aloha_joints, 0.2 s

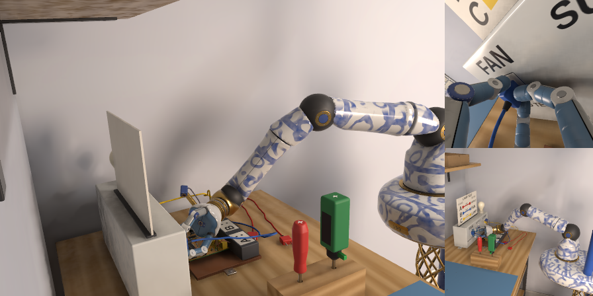R joints 18 72 -11 70 122 75 19, 779 -86 101, 82 57 -3, 16 -29 -94, 14, tips 0 -20 146, 1 1 138, -15 17 146. Torso joints 527. Base. Camera 1015 659 520, -42 -87 -26, -89 45 -6
[0.307, 1.256, -0.191, 1.221, 2.133, 1.305, 0.325, 0.10, 0.000, -0.020, 0.146, 0.001, 0.001, 0.138, -0.015, 0.017, 0.146, 0.527, 0.000, 0.000, 0.000]

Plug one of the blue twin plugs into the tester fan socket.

[0.304, 1.259, -0.189, 1.213, 2.138, 1.296, 0.327, 0.12, 0.000, -0.022, 0.146, 0.003, 0.002, 0.139, -0.017, 0.017, 0.146, 0.527, 0.000, 0.000, 0.000]
